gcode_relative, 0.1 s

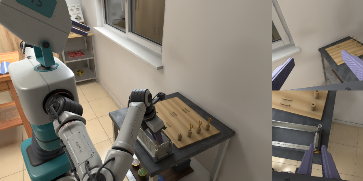R 355 -410 132, 36 -4 -93, -12 -99 0, 19. L 376 251 464, 78 -46 -42, -51 -86 -1, 128. Base. Camera -84 -820 719, 53 68 -50, 79 -61 0

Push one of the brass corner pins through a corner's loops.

T1 G91 G1 X0.3 Y0.0 Z-9.1 A0.0 B0.0 C0.0 S0.0
